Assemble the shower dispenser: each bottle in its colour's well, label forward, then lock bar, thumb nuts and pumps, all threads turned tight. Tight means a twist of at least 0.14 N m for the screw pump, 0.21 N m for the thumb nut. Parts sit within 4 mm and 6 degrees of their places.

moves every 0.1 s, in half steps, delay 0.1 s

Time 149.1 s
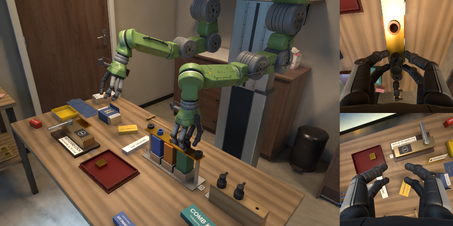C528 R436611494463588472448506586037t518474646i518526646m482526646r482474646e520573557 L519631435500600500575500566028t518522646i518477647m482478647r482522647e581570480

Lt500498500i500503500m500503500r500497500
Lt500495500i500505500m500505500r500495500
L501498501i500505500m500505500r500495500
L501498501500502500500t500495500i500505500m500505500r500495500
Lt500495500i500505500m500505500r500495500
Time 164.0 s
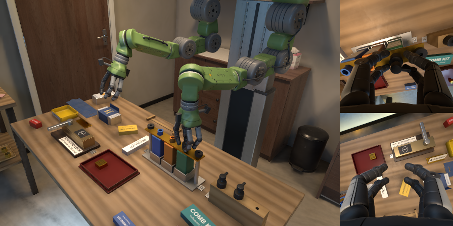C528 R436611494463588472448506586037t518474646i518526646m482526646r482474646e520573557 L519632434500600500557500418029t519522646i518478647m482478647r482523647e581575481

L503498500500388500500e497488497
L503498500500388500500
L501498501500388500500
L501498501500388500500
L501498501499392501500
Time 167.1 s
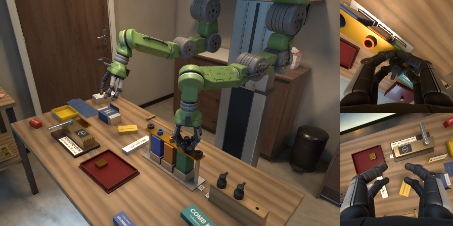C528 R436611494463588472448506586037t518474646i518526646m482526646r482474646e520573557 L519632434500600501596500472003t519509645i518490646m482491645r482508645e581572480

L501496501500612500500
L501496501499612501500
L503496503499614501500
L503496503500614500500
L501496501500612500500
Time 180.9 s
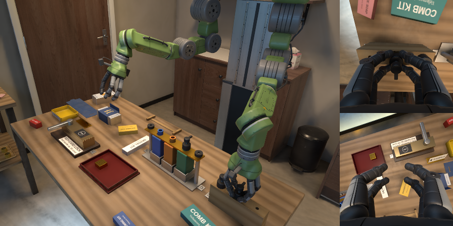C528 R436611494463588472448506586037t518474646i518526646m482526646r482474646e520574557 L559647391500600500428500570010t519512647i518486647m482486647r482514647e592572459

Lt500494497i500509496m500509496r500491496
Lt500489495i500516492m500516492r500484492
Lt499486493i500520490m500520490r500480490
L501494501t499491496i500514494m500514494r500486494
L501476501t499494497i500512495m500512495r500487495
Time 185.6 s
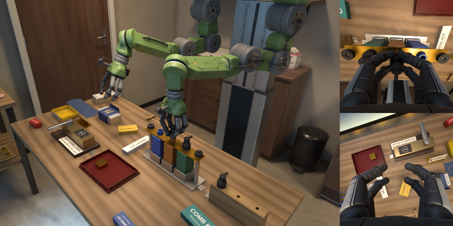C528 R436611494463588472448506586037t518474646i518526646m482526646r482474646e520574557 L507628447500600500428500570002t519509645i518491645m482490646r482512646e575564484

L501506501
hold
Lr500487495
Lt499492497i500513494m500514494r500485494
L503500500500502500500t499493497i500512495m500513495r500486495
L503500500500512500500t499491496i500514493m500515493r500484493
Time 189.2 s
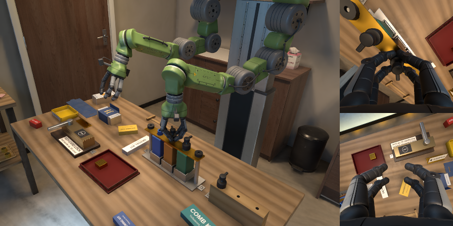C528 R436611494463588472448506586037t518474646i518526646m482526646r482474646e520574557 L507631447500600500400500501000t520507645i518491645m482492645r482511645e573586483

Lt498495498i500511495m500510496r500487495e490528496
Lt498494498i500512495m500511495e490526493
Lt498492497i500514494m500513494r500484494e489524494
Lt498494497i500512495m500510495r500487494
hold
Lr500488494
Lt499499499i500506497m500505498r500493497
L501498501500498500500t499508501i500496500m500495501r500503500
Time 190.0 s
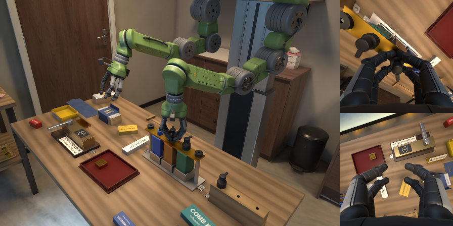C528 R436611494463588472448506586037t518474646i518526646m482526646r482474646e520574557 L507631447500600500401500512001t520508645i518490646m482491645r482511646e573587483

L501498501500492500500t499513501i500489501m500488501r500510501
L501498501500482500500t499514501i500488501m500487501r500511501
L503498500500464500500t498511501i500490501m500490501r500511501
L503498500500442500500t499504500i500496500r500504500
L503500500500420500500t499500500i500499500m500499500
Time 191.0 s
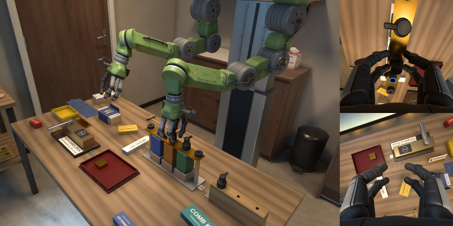C528 R436611494463588472448506586037t518474646i518526646m482526646r482474646e520574557 L507631447500600500446500416028t518522646i518478647m482478646r482523647e574582483

L501498501500394500500
L503498500500396500500
L503498500500396500500
L503500500500396500500e497490497
L501500501500396500500
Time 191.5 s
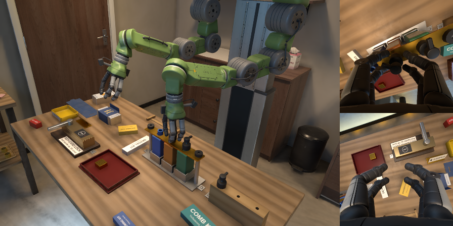C528 R436611494463588472448506586037t518474646i518526646m482526646r482474646e520574557 L507631447500600500541500409028t518522646i518478647m482478646r482523647e574577483

L501498501500394500500
L501498501500394500500
L504498501500396500500
L504498501500396500500
L503498500500398500500
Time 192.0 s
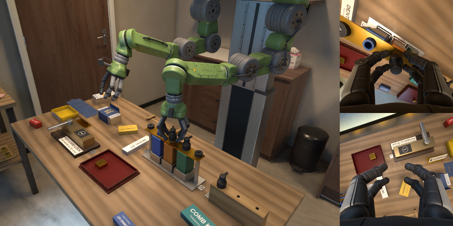C528 R436611494463588472448506586037t518474646i518526646m482526646r482474646e520574557 L507631447500600500599500483028t518522646i518478647m482478646r482523647e574573484

L503498500500412500500
L503498500499430501500
L501498501499460501500
L501500501500486500500
hold
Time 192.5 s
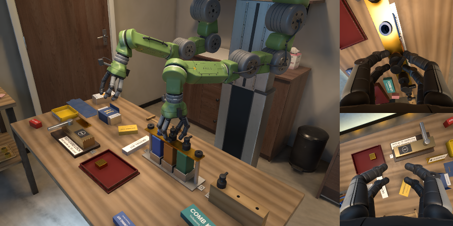C528 R436611494463588472448506586037t518474646i518526646m482526646r482474646e520574557 L507631447500600500590500544028t518522646i518478647m482478646r482523647e575570484

hold
Lt500498500i500503500m500502500r500497500
L503498500500502500500t500495500i500505500m500504500r500495500
Lm500504500
Lt500495500i500505500m500504500r500495500
L503498503500502500500t500496500i500505500m500504500r500495500
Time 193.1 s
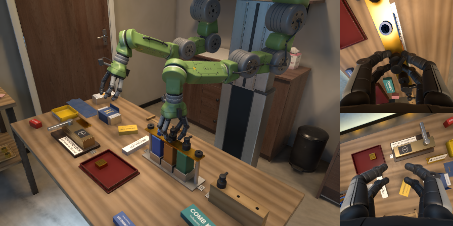C528 R436611494463588472448506586037t518474646i518526646m482526646r482474646e520574557 L507631446500600500590500543019t518517646i518482647m482481646r482518647e574570484

L503498503500504500500t500496500i500505500m500504500r500495500
L501500501501506501500t500495500i500505500m500504500r500495500
L503500500501510501500t500495500i500505500m500505500r500495500
L503498500500526500500t500501500i500500499r500499500
L503500500500548500500t500498499i500505498m500504499r500495498
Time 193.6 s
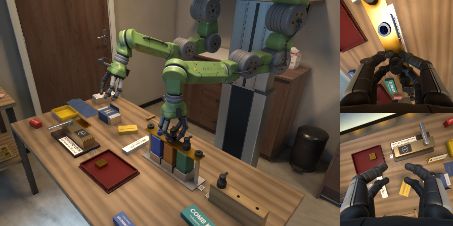C528 R436611494463588472448506586037t518474646i518526646m482526646r482474646e520574557 L507631447500600501594500533010t518512647i518486647m482487647r482513647e575570483

L501500501499574501500t500492496i500513494m500510495r500488494
L503498500499594501500t500490496i500516494m500511495r500485494
L503498500500604500500t500491496i500514494m500511495r500486494
L503498500500606500500t500490496i500515494m500513495r500485494
L501498501500606500500t499489495i500517492m500515493r500484492
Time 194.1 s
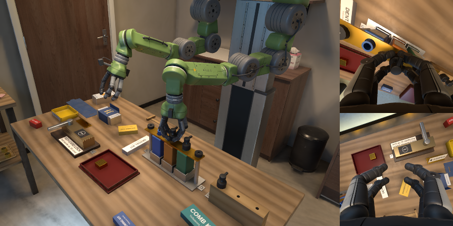C528 R436611494463588472448506586037t518474646i518526646m482526646r482474646e520574557 L507631447500600500592500460004t519509645i518490646m482490645r482510646e575573484

L501498501500606500500i500518492r500484492
L501498501500606500500t499489495i500519491m500515493r500483492
L503498500500606500500
L503498500500604500500
L501496501499604501500
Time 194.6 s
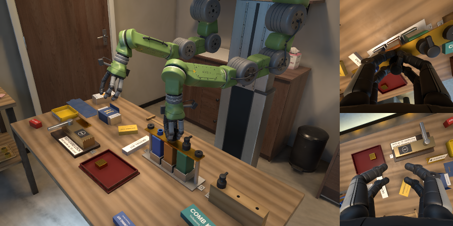C528 R436611494463588472448506586037t518474646i518526646m482526646r482474646e520574557 L507632447501600500516500401002t519508645i518490646m482490645r482509645e574577483

L501496501499606501500
L503496500500606500500
L503496500500606500500
L503496500500606500500
L503496500500606500500
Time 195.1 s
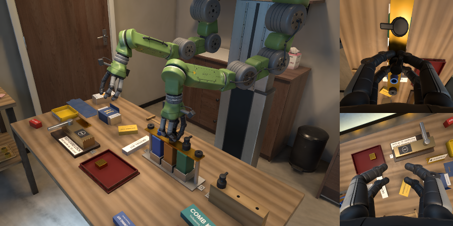C528 R436611494463588472448506586037t518474646i518526646m482526646r482474646e520574557 L506632447500600500427500432002t519508645i518490646m482490645r482509645e574581483

L503496500500604500500
L503496500501590501500
L503496500501570501500
L503496500499540501500t499491496i501516493m501513494r501486494
Lt499493497i501514494m501511495r501488495
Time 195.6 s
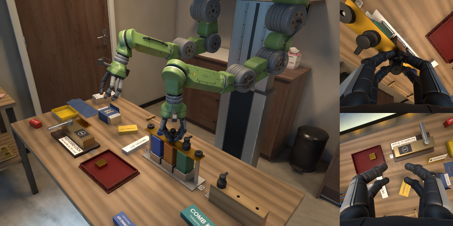C528 R436611494463588472448506586037t518474646i518526646m482526646r482474646e520574557 L506632447500600500400500505002t519508645i518490646m482490645r482509645e573584483

L503496500500502500500t499491496i501516493m501513494r501486494
Lt499492496i501514494m501511495r501488494
Lt499494497i501510496m501507497r501491496
Lt500498499i500503499m500502499r500497499
L503496500500498500500t500501500i500499500m500499500r500501500
L503498500500496500500t500501500i500499500m500499500r500501500
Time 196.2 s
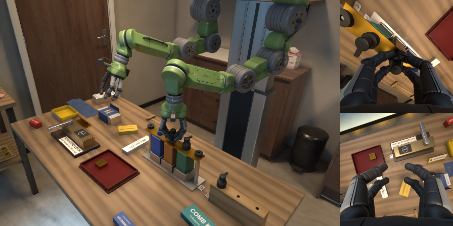C528 R436611494463588472448506586037t518474646i518526646m482526646r482474646e520574557 L506632447500600500400500507006t519510646i518488646m482489646r482511646e573585483

L504498501500494500500t500502500i500499500m500499500r500501500
L504498501500486500500t500502500i500498500m500498500r500502500
L501498501500474500500t500506500i500494500m500494500r500506500
L501498501500452500500t499511500i500489500m500488500r500511500
L504498501500430500500i500489500m500488500r500512500
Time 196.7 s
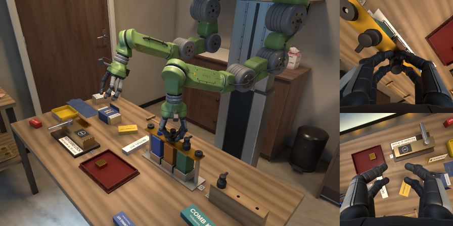C528 R436611494463588472448506586037t518474646i518526646m482526646r482474646e520574557 L506631447500600500400500491015t519515646i518484646m482485646r482515646e573584483

L504500501500408500500t499505500i500494500m500494501r500507500
L501500501500392500500i500499500m500500501r500501500
L501498501500384500500
L501498501500384500500
L503498500500384500500
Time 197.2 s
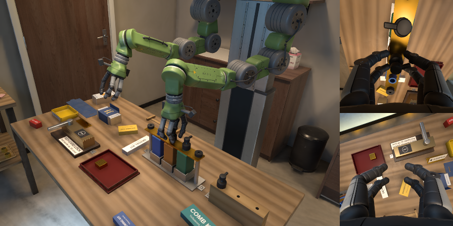C528 R436611494463588472448506586037t518474646i518526646m482526646r482474646e520574557 L507631447500600500448500415029t518522646i518477646m482478647r482522646e574580483

L503498500500384500500
L503498500500384500500
L503500503500384500500
L504500501500384500500
L501498501500384500500
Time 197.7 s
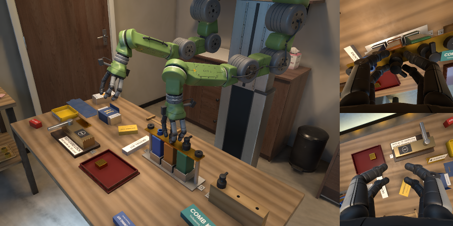C528 R436611494463588472448506586037t518474646i518526646m482526646r482474646e520574557 L507632447500600500552500414029t518522646i518478646m482478647r482522646e574575483

L503498500500384500500
L501498501500384500500
L503498500500384500500
L501498501500384500500
L501498501500384500500
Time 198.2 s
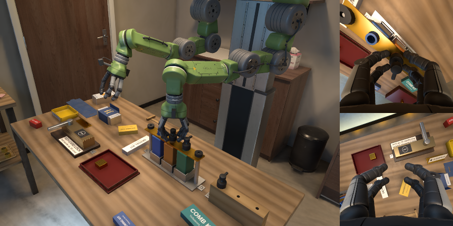C528 R436611494463588472448506586037t518474646i518526646m482526646r482474646e520574557 L507631447500600500600500506029t518522646i518478646m482478647r482522646e575569484

L503498500500384500500
L503498500500384500500
L503498500500384500500
L501498501500382500500
L503500503500384500500
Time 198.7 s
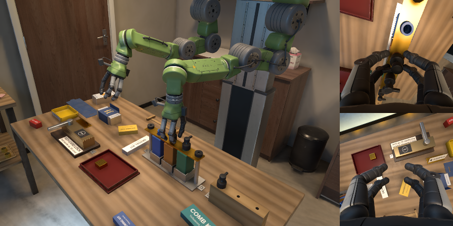C528 R436611494463588472448506586037t518474646i518526646m482526646r482474646e520574557 L507631447500600501541499591029t518522646i518478646m482478647r482522646e574563483

L501498501499384501500
L504498501500384500500
L504498501500384500500
L503500500500386500500
L501500501500404500500
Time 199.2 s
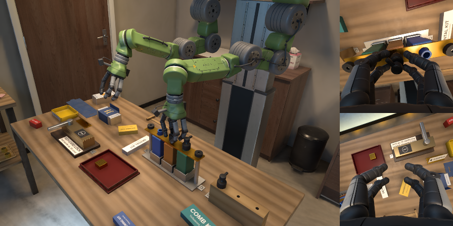C528 R436611494463588472448506586037t518474646i518526646m482526646r482474646e520574557 L507631447500600500438500578029t518522646i518478646m482478647r482522646e575562484

L501498501500428500500
L501498501499460499500
L503498500
L503498500500498500500
Le503546500
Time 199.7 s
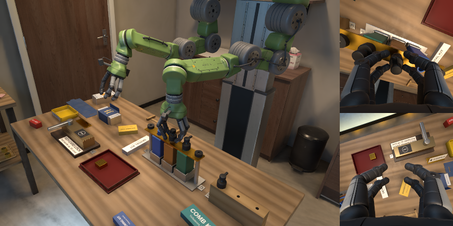C528 R436611494463588472448506586037t518474646i518526646m482526646r482474646e520574557 L506631447500600500410500544029t518522646i518478646m482478647r482522646e574562484

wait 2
Lt500498500i500502500m500503500r500498500
L503500503500502500500t500496500i500504500m500505500r500496500
Li500504500m500505500
Lt500496500i500504500m500505500r500496500
L503498500500502500500t500496500i500504500m500505500r500496500
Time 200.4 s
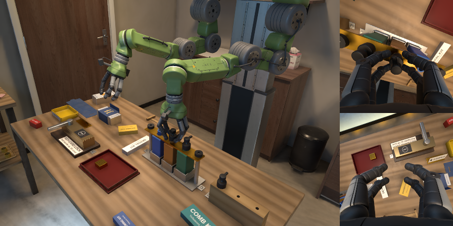C528 R436611494463588472448506586037t518474646i518526646m482526646r482474646e520574557 L507632447500600500410500544022t518519646i518481646m482483647r482519646e574562484

L503498500500504500500i500504500m500505500r500496500
L503500500500504500500t500496500i500504500m500505499r500496500
L503500500500510500500t500496500i500505500m500506499r500496500
L503498500499528501500m500501500r500496500
L501498501499548501500t500502500i500505500r500495500
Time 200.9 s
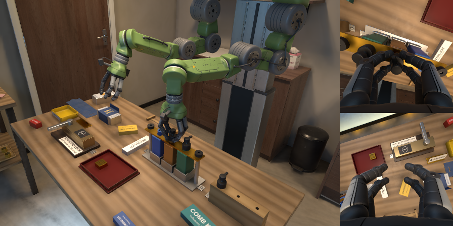C528 R436611494463588472448506586037t518474646i518526646m482526646r482474646e520574557 L507632446500600500416500554010t518513646i518487647m482488647r482514647e575563484

L501500501500574500500i500505500r500495500
L504500501501598499500t500497499i500505498m500505498r500496498
L503498500501610501500t500490497i500512495m500513495r500489495
L503500500501612501500t500485495i500518491m500519491r500482491
L501498501500612500500t500487494i500519490m500519490r500481490
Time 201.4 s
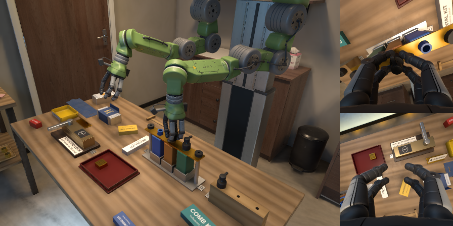C528 R436611494463588472448506586037t518474646i518526646m482526646r482474646e520574557 L507632447500600500488500599006t519511646i518490646m482492646r482510646e575566484

L501498501500612500500m500517491r500482491
L501498501500612500500
L503496500500610500500r500483492
L501496501500612500500
L501498501500612500500
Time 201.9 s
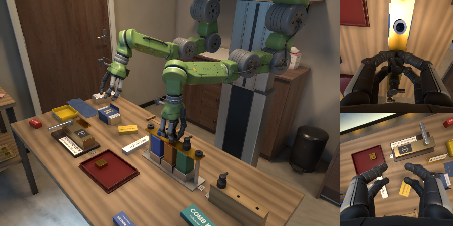C528 R436611494463588472448506586037t518474646i518526646m482526646r482474646e520574557 L507632447500600500573500568003t519510645i518491646m482493645r482510645e575569484

L503496503501612501500
L504496501501612501500
L503496500500610500500
L503496500500610500500
L503496500500612500500
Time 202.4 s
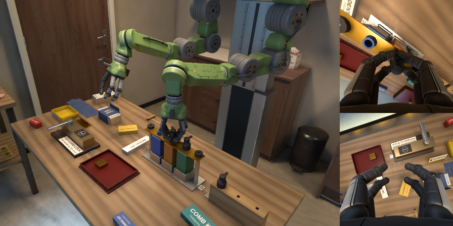C528 R436611494463588472448506586037t518474646i518526646m482526646r482474646e520574557 L506632447500600500596500471003t519510645i518491646m482493645r482510645e574574484

L503496500500612500500
L503496500500612500500
L503496500500610500500
L503496500499612501500
L503496500499612501500
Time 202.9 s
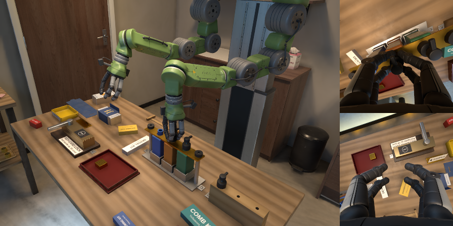C528 R436611494463588472448506586037t518474646i518526646m482526646r482474646e520574557 L506632447501600500523500403003t519510645i518490646m482493645r482510645e574578483

L503496500500610500500
L503496500500612500500
L503496500500612500500
L503496500500610500500
L503496500500610500500
